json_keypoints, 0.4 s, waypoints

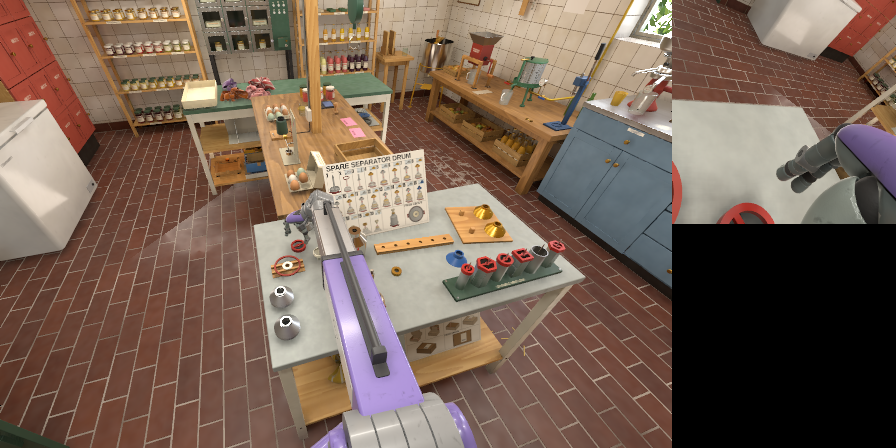R 759 -211 56, 0 0 -100, 93 36 0, 71, tips 15 4 122, 24 90 123, 6 91 123, -9 32 78, -18 32 70. Base. Camera 25 122 833, 61 -43 -67, -57 -82 0
{"arm": {"points": [759.7, -210.6, 176.5, 716.7, -227.0, 56.7, 801.8, -194.3, 56.3], "thumb": [15.2, 4.5, 121.8], "index": [24.1, 90.4, 122.6], "middle": [6.1, 90.7, 123.0], "ring": [-8.5, 31.6, 78.2], "little": [-17.9, 32.1, 70.2]}, "base": [0.0, 0.0, 0.000]}

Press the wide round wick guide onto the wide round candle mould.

{"arm": {"points": [759.3, -212.0, 154.5, 716.3, -228.5, 34.7, 801.4, -195.9, 34.3], "thumb": [15.2, 4.3, 121.7], "index": [24.1, 90.5, 122.2], "middle": [6.0, 91.2, 123.0], "ring": [-8.5, 31.4, 77.5], "little": [-17.6, 32.4, 70.9]}, "base": [0.1, 0.1, 0.000]}
